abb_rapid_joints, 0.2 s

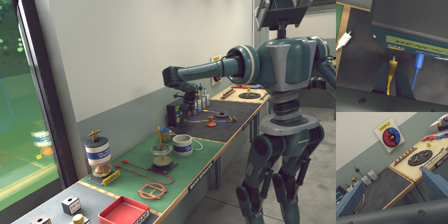R joints -50 -1 46 139 110 -46 125, 279 -341 188, 96 26 -7, 22 -91 -34, 110. L joints 82 76 -110 119 -128 66 -89, 401 380 51, 27 20 -94, 58 -81 -1, 14. Torso joints 465. Base. Camera -924 919 567, 90 -30 -31, -34 -93 -10
T_ROB_R: MoveAbsJ [-49.6,-0.7,46.3,139.1,109.6,-45.9,125.4], vmax, fine, tool0;
T_ROB_R: g_MoveTo 110.0;
T_ROB_L: MoveAbsJ [81.9,75.9,-109.7,119.1,-127.7,66.4,-89.1], vmax, fine, tool0;
T_ROB_L: g_MoveTo 13.5;
Set_torso [465.3];
Set_base [0.0,0.0,0.0];

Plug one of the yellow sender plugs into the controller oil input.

T_ROB_R: MoveAbsJ [-49.6,-0.8,46.4,139.1,109.7,-45.9,125.3], vmax, fine, tool0;
T_ROB_L: MoveAbsJ [81.3,75.4,-109.8,118.6,-128.3,65.4,-88.9], vmax, fine, tool0;
T_ROB_L: g_MoveTo 0.0;
Set_base [-0.1,0.0,0.0];
